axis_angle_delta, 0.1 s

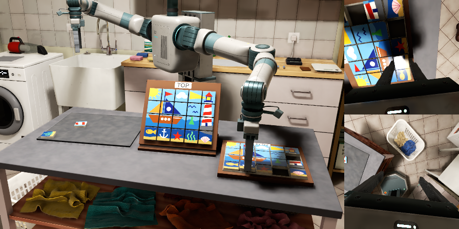R 508 -278 301, 0 0 -100, -36 -93 0, 128. L 275 891 45, 0 1 -100, 68 74 0, 51. Base. Camera 1040 1654 610, -48 -81 -35, -86 51 0

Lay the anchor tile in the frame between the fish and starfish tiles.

right position: 0.0 0.0 0.0; rotation: 0.96 0.29 -0.05 0.1
left position: 0.0 0.0 -0.2; gripper: 6.6
base: 0.0 0.0 0.0
